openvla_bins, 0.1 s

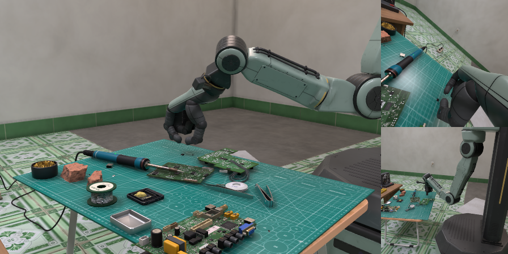R -15 44 992, -1 97 23, -73 -17 66, 4, tips 22 40 128, 24 74 131, 8 52 90, -13 48 80. Camera 289, 0 -98 -22

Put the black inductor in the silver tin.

128 128 128 127 128 128 10 128 128 128 128 128 128 128 128 128 128 128 128
